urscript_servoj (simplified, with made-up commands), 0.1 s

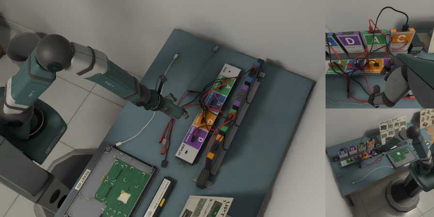R joints 52 34 120 -9 74, 426 -410 137, 66 10 -75, -29 -88 -37, 20, tips 17 23 106, 17 72 108, 7 44 74. Torso joints 683. Base. Camera -134 -765 1431, 35 28 -89, 49 -87 -7
servoj([0.9079, 0.5890, 2.0934, -0.1526, 1.2991])
rq_move(202)
set_thumb([0.017, 0.023, 0.106])
set_index([0.017, 0.072, 0.108])
set_middle([0.007, 0.044, 0.074])
set_torso([0.683])
set_base([0.000, 0.000, 0.0000])

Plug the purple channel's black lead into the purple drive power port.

servoj([0.8538, 0.5875, 2.0587, -0.0582, 1.2353])
rq_move(209)
set_thumb([0.017, 0.024, 0.106])
set_index([0.017, 0.071, 0.108])
set_middle([0.007, 0.044, 0.075])
